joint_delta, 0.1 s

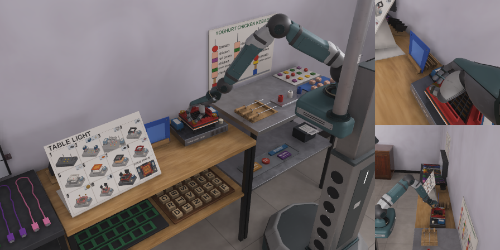R joints -45 52 97 -12 27, 497 478 125, -9 30 -95, 91 40 4, 19, tips 20 36 119, 23 71 127, 6 69 125. Torso joints 733. Base. Camera -705 1293 1033, 71 -46 -54, -56 -83 -3

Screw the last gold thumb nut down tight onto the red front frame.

R500504502500500525t492476505i500501500m500501500 B500500500
